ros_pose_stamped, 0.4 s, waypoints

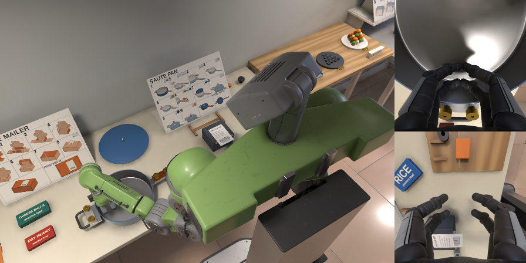R 470 -335 942, 0 1 -100, -100 -2 0, 44, tips 18 -30 146, 18 30 146, -18 30 146, -18 -30 146. L 450 446 855, 0 0 -100, -100 -9 0, 0, tips 19 9 144, 18 -3 144, -18 -6 144, -18 7 144. Base. Camera -262 354 2041, 57 -28 -77, -48 -88 -3
right_pose: {position: {x: 0.4704, y: -0.3351, z: 0.9420}, orientation: {x: -0.715, y: 0.699, z: 0.002, w: 0.005}}
right_gripper: {position: 0.0444}
right_thumb: {thumb_x: 0.0183, thumb_y: -0.0301, thumb_z: 0.1462}
right_index: {index_x: 0.0184, index_y: 0.0303, index_z: 0.1461}
right_middle: {middle_x: -0.0184, middle_y: 0.0300, middle_z: 0.1464}
right_ring: {ring_x: -0.0184, ring_y: -0.0298, ring_z: 0.1463}
left_pose: {position: {x: 0.4501, y: 0.4462, z: 0.8548}, orientation: {x: -0.738, y: 0.675, z: -0.001, w: 0.001}}
left_gripper: {position: 0.0000}
left_thumb: {thumb_x: 0.0187, thumb_y: 0.0090, thumb_z: 0.1439}
left_index: {index_x: 0.0184, index_y: -0.0034, index_z: 0.1440}
left_middle: {middle_x: -0.0184, middle_y: -0.0055, middle_z: 0.1439}
left_ring: {ring_x: -0.0184, ring_y: 0.0066, ring_z: 0.1439}
base: {forward: 0.0000, left: 0.0000, turn_left: 0.000}

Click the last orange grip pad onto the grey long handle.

right_pose: {position: {x: 0.4666, y: -0.4418, z: 0.9103}, orientation: {x: -0.708, y: 0.706, z: 0.001, w: 0.001}}
right_thumb: {thumb_x: 0.0183, thumb_y: -0.0304, thumb_z: 0.1462}
right_index: {index_x: 0.0184, index_y: 0.0306, index_z: 0.1461}
right_middle: {middle_x: -0.0184, middle_y: 0.0294, middle_z: 0.1466}
right_ring: {ring_x: -0.0184, ring_y: -0.0301, ring_z: 0.1464}
left_pose: {position: {x: 0.4502, y: 0.4458, z: 0.8549}, orientation: {x: -0.738, y: 0.675, z: -0.001, w: 0.001}}
left_thumb: {thumb_x: 0.0187, thumb_y: -0.0076, thumb_z: 0.1354}
left_index: {index_x: 0.0184, index_y: 0.0197, index_z: 0.1293}
left_middle: {middle_x: -0.0184, middle_y: 0.0166, middle_z: 0.1296}
left_ring: {ring_x: -0.0184, ring_y: -0.0160, ring_z: 0.1296}
base: {forward: 0.0000, left: -0.0001, turn_left: 0.000}
